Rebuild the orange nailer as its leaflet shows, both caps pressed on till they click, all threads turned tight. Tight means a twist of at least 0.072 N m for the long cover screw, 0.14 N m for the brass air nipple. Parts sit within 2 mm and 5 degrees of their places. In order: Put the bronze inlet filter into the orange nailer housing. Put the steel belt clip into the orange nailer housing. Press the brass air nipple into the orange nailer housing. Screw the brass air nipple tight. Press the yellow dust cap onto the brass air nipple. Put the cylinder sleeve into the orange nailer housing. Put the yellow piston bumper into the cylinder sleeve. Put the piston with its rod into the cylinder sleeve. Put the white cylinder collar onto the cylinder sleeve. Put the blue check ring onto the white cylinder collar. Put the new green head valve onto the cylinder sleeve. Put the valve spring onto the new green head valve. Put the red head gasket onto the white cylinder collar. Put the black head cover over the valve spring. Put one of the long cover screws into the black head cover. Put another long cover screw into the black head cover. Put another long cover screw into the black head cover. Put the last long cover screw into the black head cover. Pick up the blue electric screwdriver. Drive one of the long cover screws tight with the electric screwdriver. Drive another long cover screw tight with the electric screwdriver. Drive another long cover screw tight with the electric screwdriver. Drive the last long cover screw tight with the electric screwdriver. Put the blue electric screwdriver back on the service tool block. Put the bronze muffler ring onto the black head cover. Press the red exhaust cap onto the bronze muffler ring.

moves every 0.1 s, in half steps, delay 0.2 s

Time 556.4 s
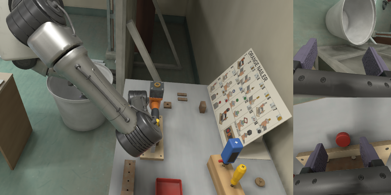C543 R503714429500600500503500600067e504631357 L431728510457572554513446583094e378658482

hold
R498508500500502500480
R498520504
R497528506
R496532504
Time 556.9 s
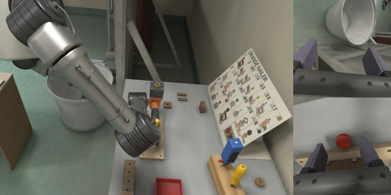C543 R503716429500600500504500600067e504631357 L431728510457572554513446583094e378658482

R500524500
hold
R500502500
R500500500500500500460
R498500500500500500460
